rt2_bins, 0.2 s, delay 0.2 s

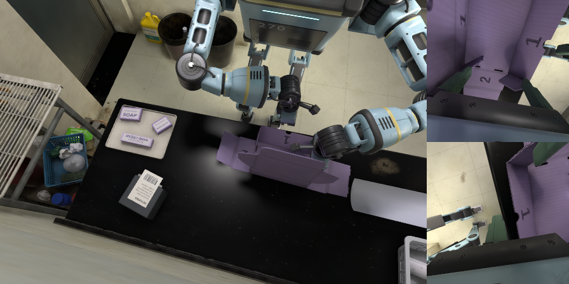R 352 106 53, 0 25 -97, 100 1 0, 0. L 487 193 82, -10 -1 -99, -99 -2 10, 109. Base. Camera 845 -9 941, -35 -16 -92, -28 96 -5

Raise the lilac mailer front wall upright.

0 145 128 135 128 128 128 254 128 128 128 128 128 128 2 128 128 128
